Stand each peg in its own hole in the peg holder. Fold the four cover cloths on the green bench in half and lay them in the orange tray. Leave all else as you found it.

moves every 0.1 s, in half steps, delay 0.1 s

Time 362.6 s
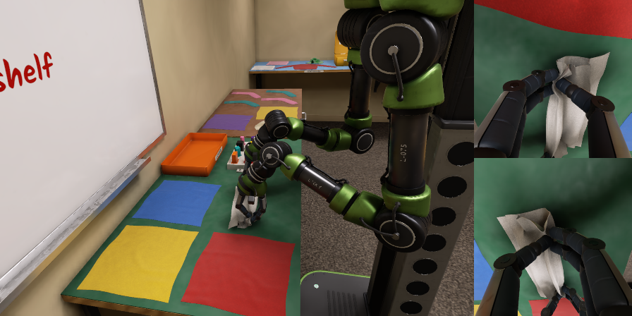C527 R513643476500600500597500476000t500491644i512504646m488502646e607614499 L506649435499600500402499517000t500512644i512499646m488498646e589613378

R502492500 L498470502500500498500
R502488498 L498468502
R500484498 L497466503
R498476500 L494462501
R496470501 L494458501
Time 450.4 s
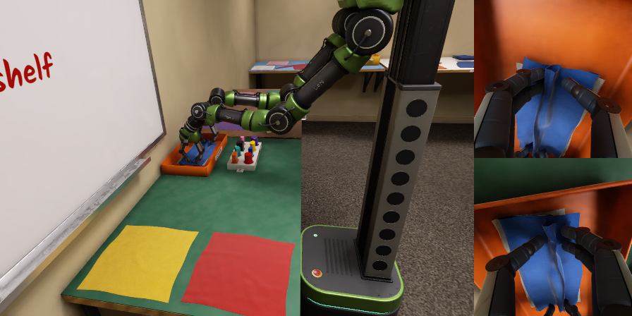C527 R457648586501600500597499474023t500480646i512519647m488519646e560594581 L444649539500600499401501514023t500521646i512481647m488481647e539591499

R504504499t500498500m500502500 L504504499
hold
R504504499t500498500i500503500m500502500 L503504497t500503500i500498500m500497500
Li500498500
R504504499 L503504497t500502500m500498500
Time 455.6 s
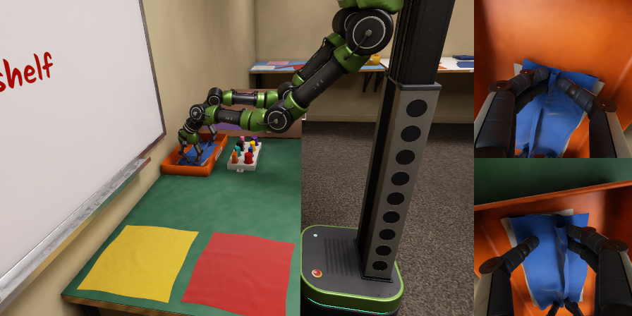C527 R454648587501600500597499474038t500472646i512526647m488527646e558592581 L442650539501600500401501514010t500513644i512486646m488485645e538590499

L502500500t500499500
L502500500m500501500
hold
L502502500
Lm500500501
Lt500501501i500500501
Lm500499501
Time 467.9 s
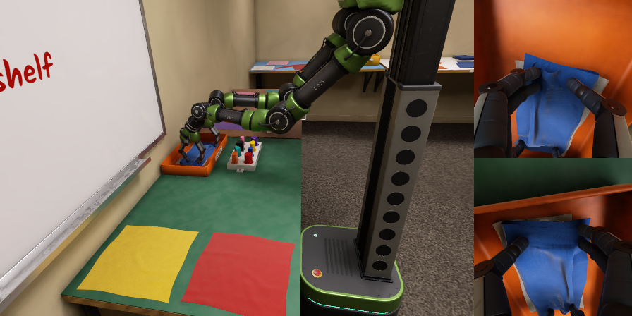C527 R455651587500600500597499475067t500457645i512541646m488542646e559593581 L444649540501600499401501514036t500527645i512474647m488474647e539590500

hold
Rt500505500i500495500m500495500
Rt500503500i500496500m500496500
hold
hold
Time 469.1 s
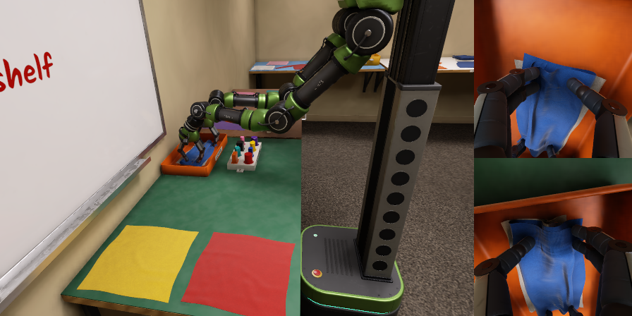C527 R456650587501600500597499475052t500466645i512534646m488535647e559593581 L443648539501600499401501514038t500528645i512473647m488473647e539590500

R500490500499500496500 L493492497t500503500i500497500m500497500
L493498497502500498500
R500498500 L493502497i500498500
R498500500500500498500 L496506499m500499500
R500504500 L498510498
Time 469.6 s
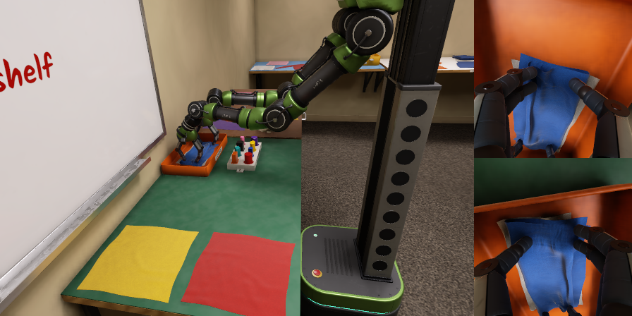C527 R455649587503600500597497475057t500462646i512536646m488536646e557592581 L441647539502600500401502514044t500531646i512470647m488470647e537588500

R500506500 L500510500
R502506500 L502510500
L502506500
hold
R504500499
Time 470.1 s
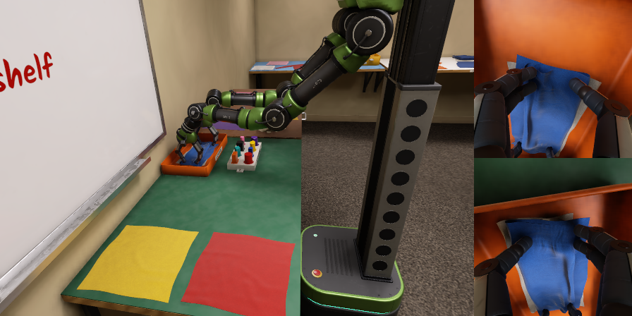C527 R455650587504600500597496475057t500462646i512536646m488536646e556591581 L441650539502600500401502514045t500531646i512470647m488470647e536588500

hold
Rt500501499
hold
R502500500
L502500500
R502500500 L504502499
L504504499
R502502500 L504506499
hold
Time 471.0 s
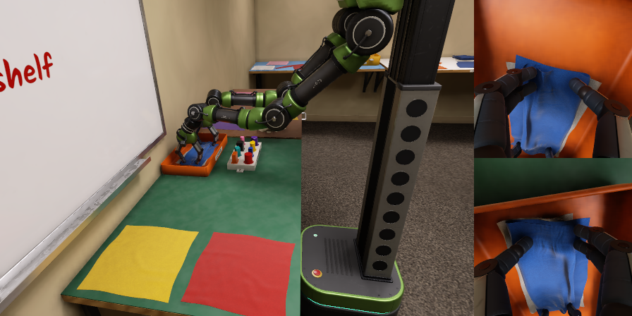C527 R455650587504600500597496475056t500463645i512536646m488536646e557591581 L441650539502600500401502514045t500531646i512470647m488470647e536588500

Rt500499501 L502506500
hold
Lt500501500
L503504497
hold
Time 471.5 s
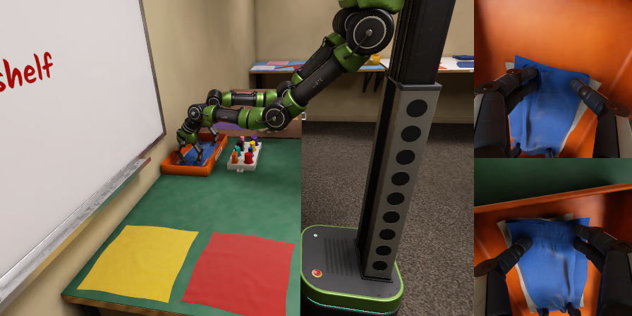C527 R455650587504600500597496475056t500463645i512536646m488536646e557591581 L441650539502600500401502514045t500531645i512469647m488470647e536587500

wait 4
Rt500498500m500501500 Lt500503501i500498500m500498500
L506504499t500504501m500497500
Rt500496500i500502500m500502500 Lt500506501i500495500m500495500
L508504498t500506500i500495500
R504502499t500495500i500503500m500502500 L508504498t500508500i500494500
L509504496t500507500i500495500
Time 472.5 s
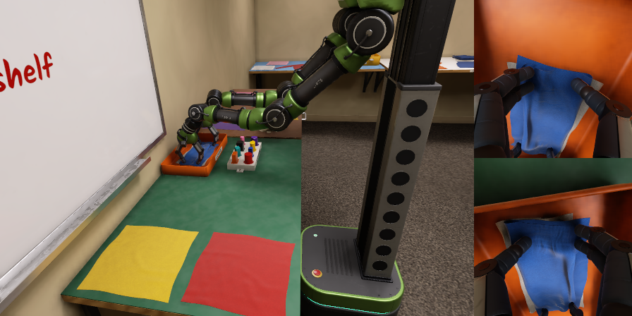C527 R455650587504600500597496475059t500461645i512537646m488538646e557591581 L441650539501600500401501514052t500535645i512466646m488466647e536588500

Rt500495501i500502501m500502501 Lt500508500i500494500m500497500
Rm500502500 L509502496i500494500
Rt500495501i500502500m500502500 Lt500507500i500493500m500495500
R502504500 L508504498t500506500
Rt500496500i500502500m500502500 L508504498t500506500i500496500m500496500
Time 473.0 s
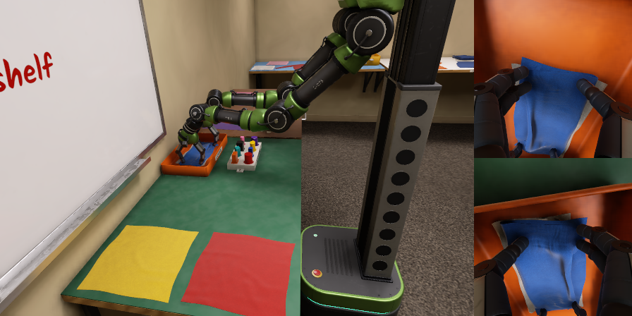C527 R455650587503600500597497475067t500457646i512540647m488540647e557592581 L443650539502600500401502514066t500543645i512458646m488462647e537589499

L508502498i500501500
R504502499 Lt500502500i500501500m500501500
L504502499t500494500i500504500m500505500
Ri500499500m500499500 L504504499t500488500i500507500m500508500
R502502502t500504500i500496500m500496500 Lt500485499i500510500m500510499
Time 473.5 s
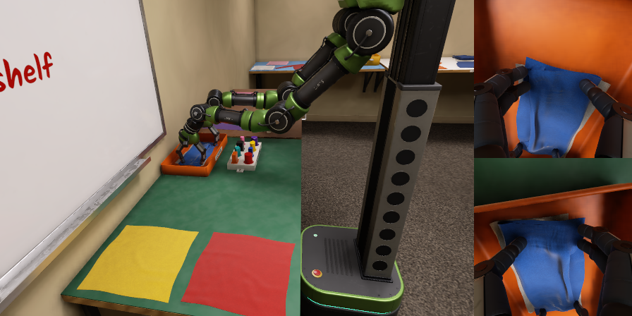C527 R455650587503600500597497475070t500454646i512542647m488541647e557592581 L443650539501600500401501514067t500544645i512459646m488462647e538590499

Rt500508499i500494499m500494499
Rt500508499i500494499m500494499 Li500506499m500506499
Rt500507500i500495500m500495500 Lt500496500i500504500m500504500
Ri500496500m500496500 Lt500498501
Lt500499501
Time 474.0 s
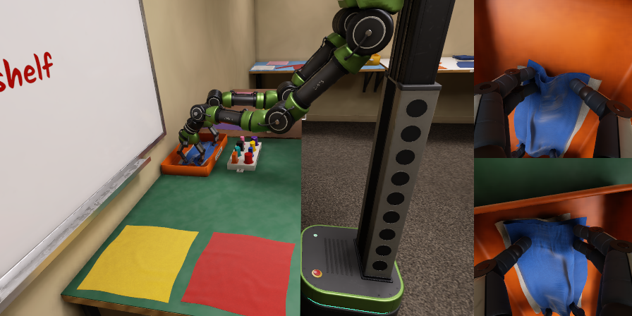C527 R455650587504600500597496475056t500462645i512535646m488535646e557592581 L443651539501600500401501514044t500531644i512469646m488472646e538590499

Rt500502500i500498500m500498500
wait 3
L504502499
R502500500 Lt500501500
hold
R502498500 L503500497
Lt500500501m500500501
hold
hold
R502496500 L504500499
hold
Lm500501500
hold
hold
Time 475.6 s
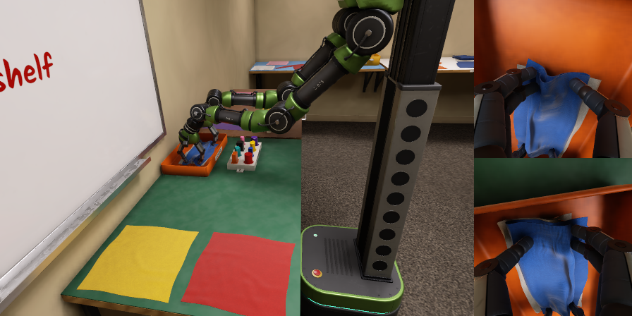C527 R455650587504600500597496475052t500464645i512532646m488532646e557592581 L443650539502600500401502514043t500532645i512469646m488473647e539590499

R502494498 L502496500
R503490497500500502500i500501500m500501500 L502490500m500498500
R504484499501500504500i500502500m500502500 L502484500498500500500m500496500
R504480499501500506500i500500501m500501500 L502478500498500502500
R502472500499500506500t500504500i500497500m500497500 L502472500m500498500
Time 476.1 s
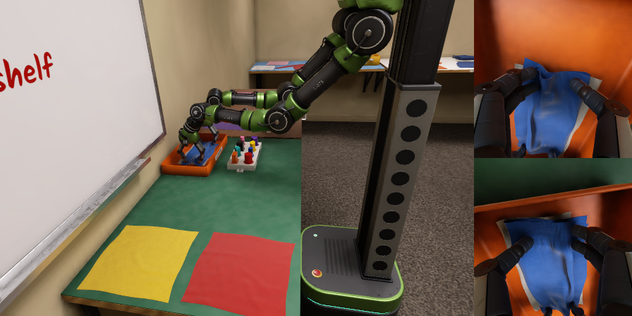C527 R455649587503600500597497475052t500464645i512533646m488533646e557592581 L443649539502600500401502514044t500532646i512470646m488471647e538590499

R502466500499500506500t500503500i500497500m500497500 L504466499m500501500
R502462500t500502500i500499500m500500501 L502462500t500496499i500502500m500504499
R502460500t500507499i500494499m500495500 L502460500t500498500m500502500
R502464500t500503500i500497500m500497500 L502462500t500496499i500502500m500503499
R502470500t500505499i500496499m500495499 L502470500t500500501m500499500
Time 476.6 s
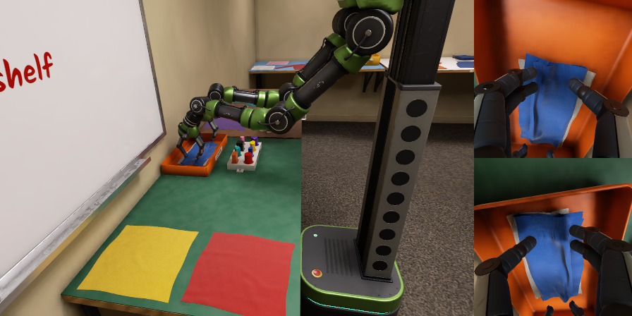C527 R455642587500600500597500475043t500470645i512529646m488530646e559593581 L443642539501600499401501514041t500529645i512471646m488472646e539591499

R502480500t500512497i500490498m500490498 L502480500m500499500
Rt500502500i500499500m500498500 Lt500501500
Rt500497501i500503501m500502501
Rt500494502
Ri500503501
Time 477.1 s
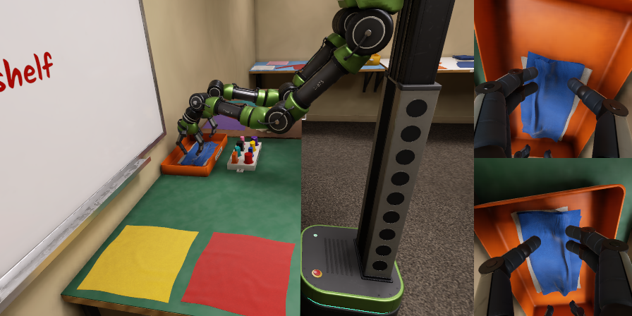C527 R455639587500600500597500475036t500473645i512526646m488526646e559593581 L443639539501600499401501514041t500529645i512472646m488472646e539590499

hold
Lt500498500i500501500m500501500
L504502499t500495499i500504499m500504499
L504504499500500502500t500499500i500501500m500501500
L506508499t500494498i500505499m500505499
L506510501t500498501i500502501m500502501
L508512500t500496500i500502500m500502500
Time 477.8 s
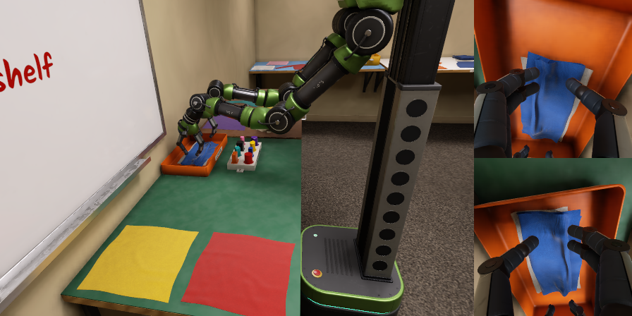C527 R455639587500600500597500475040t500471645i512528647m488527647e559593581 L444640539500600500401501514035t500526645i512474646m488474646e539591499

L508512500t500490497i500508498m500508498
L508512500t500499500i500501500m500501500
L506512501t500495499i500505499m500505499
L506512501t500502502i500500501m500500501
L506514499500500502500t500499500
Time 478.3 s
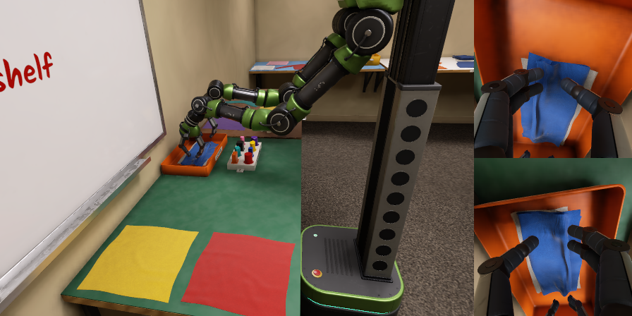C527 R455639587500600500597500475040t500471645i512528647m488527647e559593581 L445643539500600500401500514023t500519644i512479645m488479645e540592499

L506518499t500494498i500505499m500505499
L504520499t500500501i500500501m500500501
L504522499t500496499i500504499m500504499
L504522499t500502502i500499501m500499501
L504518499t500503502
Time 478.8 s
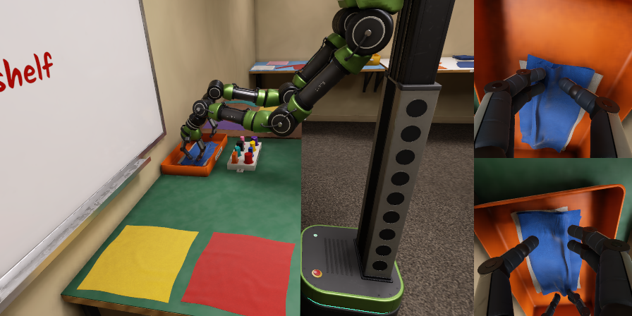C527 R455639587500600500597500475040t500471645i512528647m488527647e559593581 L445647539500600500401500514018t500517644i512482646m488482646e541593499

L504512499t500504502m500498501
hold
hold
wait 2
L502500500
hold
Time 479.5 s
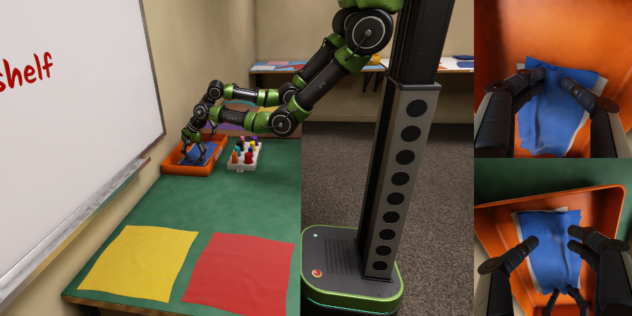C527 R455639587500600500597500475040t500471645i512528647m488527647e559593581 L446649539499600500401500514021t500520646i512481646m488481646e542593498

hold
L502500500t500499499
Lt500495498i500502499m500502499
Lt500492498i500505499m500505499
L502500500t500493498
Lm500504499
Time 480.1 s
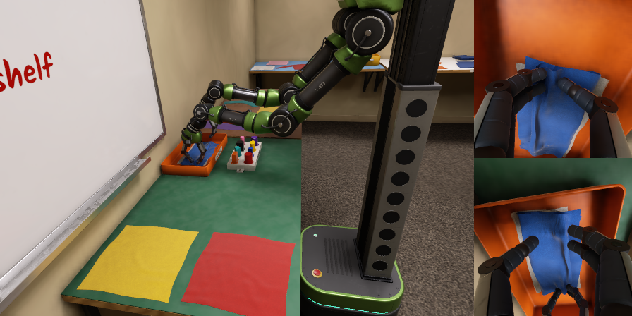C527 R455639587500600500597500475040t500471645i512528647m488527647e559593581 L446650539500600500401500514013t500514644i512484646m488484646e542593499

L502502500t500497499i500503499m500503499
hold
L502502498t500498500m500502500
L502502498
L502502498i500501500
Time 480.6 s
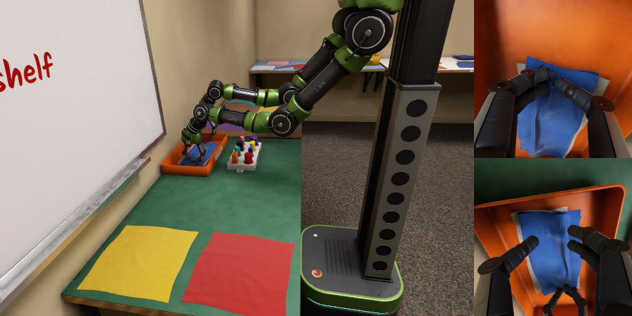C527 R455639587500600500597500475040t500471645i512528647m488527647e559593581 L446650539499600500401499514006t500510643i512487645m488488645e542593499

L502504500t500500501i500500501
Lt500502501m500499501
Li500499501
Lt500502501
Lt500500501i500500501
Lt500497499i500502500m500502500
Lt500496498i500503499m500503499
Lm500503499
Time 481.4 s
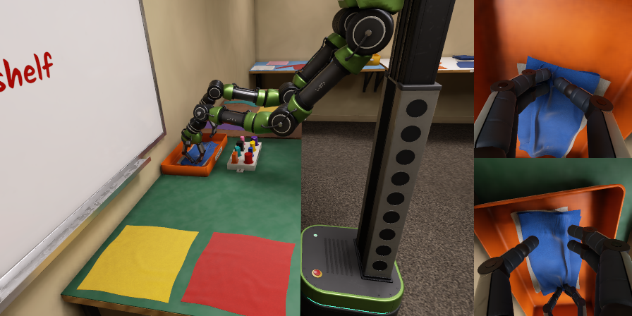C527 R455639587500600500597500475040t500471645i512528647m488527647e559593581 L445651539499600500401499514004t500510644i512489645m488489645e541593499

Li500502500
L504500499
Lt500499500m500501500
hold
L502502500
Lt500499500m500501500
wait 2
L500494500t500499500i500501500
L500488500
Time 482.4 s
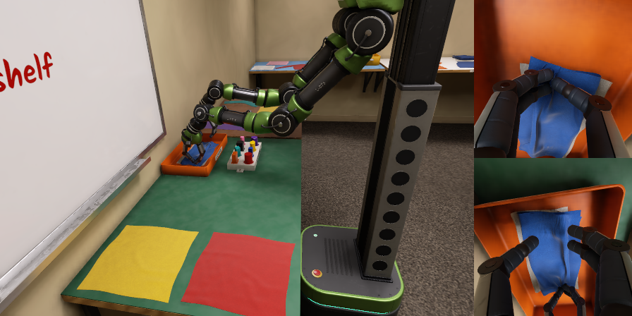C527 R455639587500600500597500475040t500471645i512528647m488527647e559593581 L445651539499600500401499514000t500507643i512491644m488491644e541593499

L498476502m500501500
L497466503t500499500
L495460505502500500500m500501500
R504498499 L495458505t500499500i500501500m500501500
L493458508
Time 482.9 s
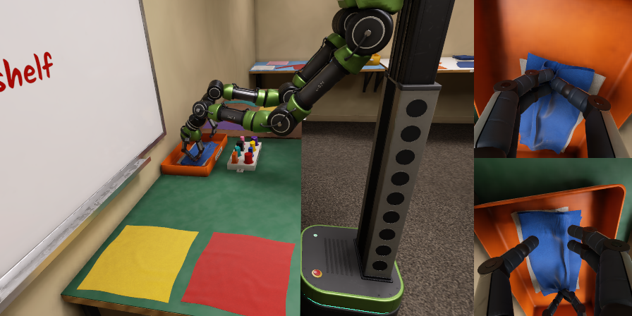C527 R455639587500600500597500475040t500471645i512528647m488527647e559593581 L445646540500600500401500514000t500506643i512492645m488492645e541592499

L490456510500500502500t500499500m500501500
L488456513i500501500
L488458513499500504500t500498500m500502500
L492462512501500504500
L494470509501500504500t500498499i500502500
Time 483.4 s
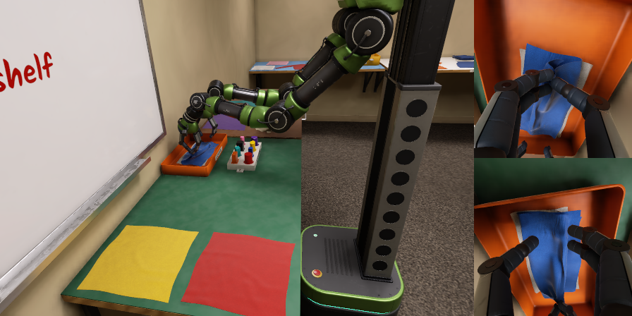C527 R455639587500600500597500475040t500471645i512528647m488527647e559593581 L442638542499600501401499514000t500505643i512492645m488493645e538589501

L497480505t500498499
Lm500503499
Li500502499
Lt500497499
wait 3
Li500503499
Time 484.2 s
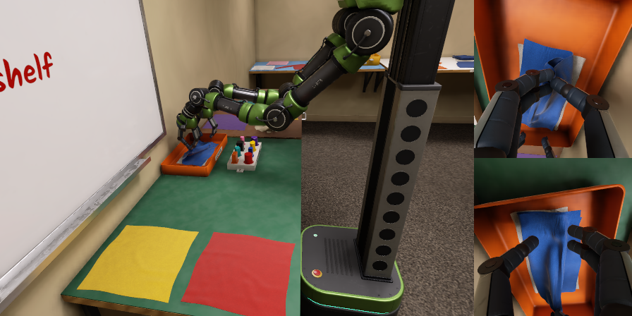C527 R455639587500600500597500475040t500471645i512528647m488527647e559593581 L441634543497600501401497514000t500505644i512493645m488493645e538588501

L506500499
L513502495
L523504491500500498500
L532506489
L538508486499500496500
L542510485497500497500
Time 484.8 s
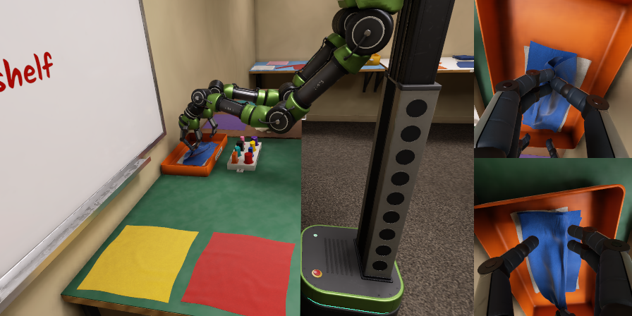C527 R455639587500600500597500475040t500471645i512528647m488527647e559593581 L445635542498600501401498514000t500505644i512493645m488493645e540591500

L542512485497500497500
L540514487499500494500
L536516488
L536518488499500494500
L530518487499500496500
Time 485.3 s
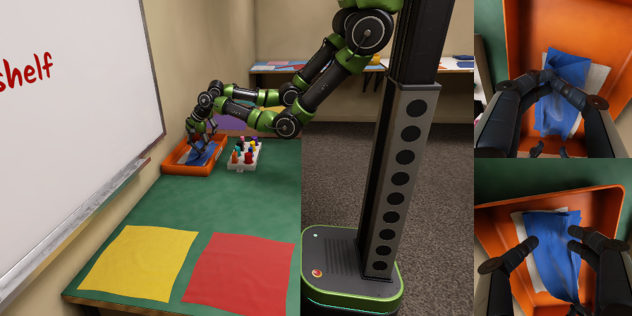C527 R455639587500600500597500475040t500471645i512528647m488527647e559593581 L453638539501600500401501514000t500505644i512493645m488493645e545596498

L527520490499500496500
L517520492
L511522494
L505522495
L501520496
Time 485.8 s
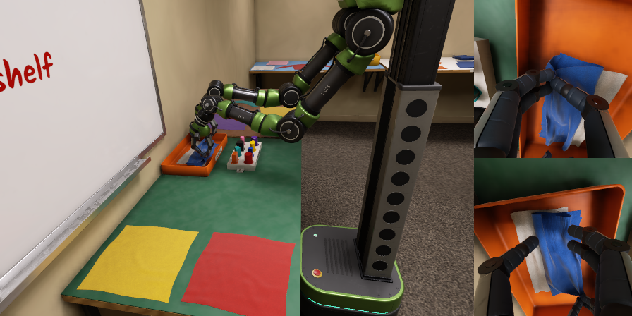C527 R455639587500600500597500475040t500471645i512528647m488527647e559593581 L457643537503600499401503514000t500505644i512493645m488493645e549598496

L496516499
L490512500500500502500
L486508501
L484506501501500504500
L484504501
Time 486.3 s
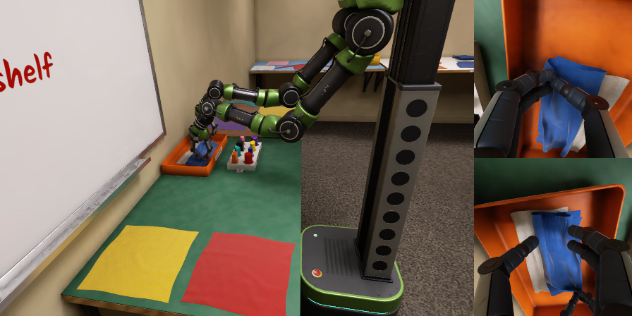C527 R455639587500600500597500475040t500471645i512528647m488527647e559593581 L455646537503600500401503514000t500505644i512493645m488493645e548598496

L484504503
L482500504
L482500504500500502500
L482498504
L482500504
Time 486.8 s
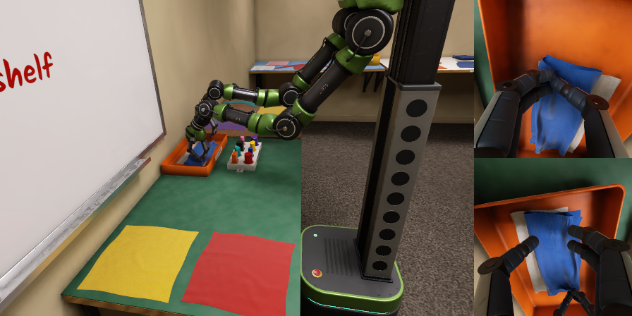C527 R455639587500600500597500475040t500471645i512528647m488527647e559593581 L451647538501600500401501514000t500505644i512493645m488493645e545596497

L482498504500500502500
L482498504
L484498503501500504500
L486498503
hold
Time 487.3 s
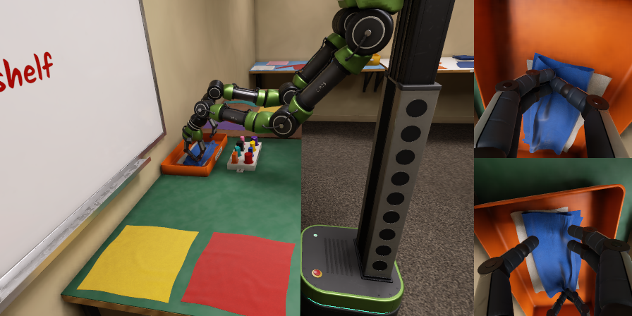C527 R455639587500600500597500475040t500471645i512528647m488527647e559593581 L447647539500600500401500514000t500505644i512493645m488493645e542594498

L496498501
hold
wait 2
L500498500
L498498500
L492500500
